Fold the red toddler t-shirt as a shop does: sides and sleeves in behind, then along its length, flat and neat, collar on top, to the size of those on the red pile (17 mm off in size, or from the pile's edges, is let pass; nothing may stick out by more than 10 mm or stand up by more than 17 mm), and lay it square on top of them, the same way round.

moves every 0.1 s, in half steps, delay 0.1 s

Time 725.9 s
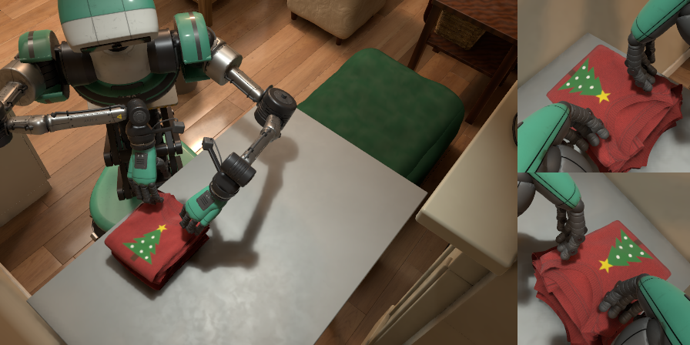C556 R448764419524596513483517403057t515510624i521582625m504583626r488583622l473586609e358708422 L475764402503597526582483554057t515490624i521417625m504418626r487417622l472414609e523744472

R500474502496500504500 L500474502494504503500m500499500
R502476504493500507500 L502476502490506505500
R503478508489500509500 L506476503489506507500
R503478510489500509500e523472512 L509478505489506507500
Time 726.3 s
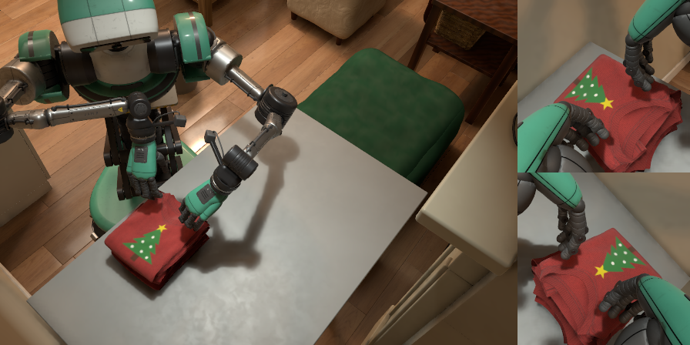C556 R448758420519598507482511402057t515510624i521582625m504583626r488584622l473586609e360704423 L476758402499598519585490552057t515490624i521417625m504417626r487417622l472414609e524744473

R503478512489500509500 L509478507489506507500
R503478514489500509500 L511478509489506507500
R504480518489500511500 L513480509489506507500
R506480519489500511500 L517480508487506507500
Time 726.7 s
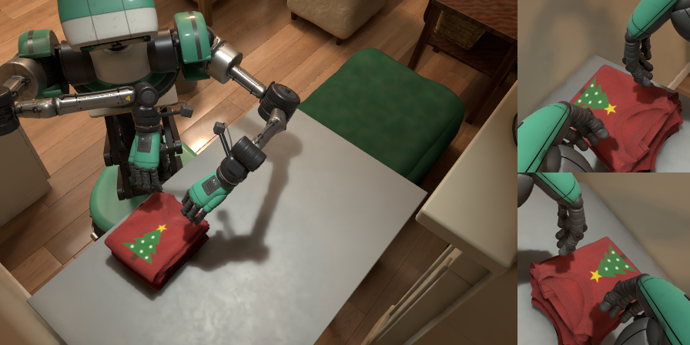C556 R449755422513599501481503402057t515510624i521582625m504583626r488584622l473586609e365699425 L478754403496599512587498549057t515490624i521417625m504417626r487417622l472414609e526744477

R507482523489500509500 L517482510487508507500
R507484525489498509500 L517484510489506507500
R505488526489498509500e530476519 L519488510491506507500
R507490525491500509500e529468525 L519490510490506505500
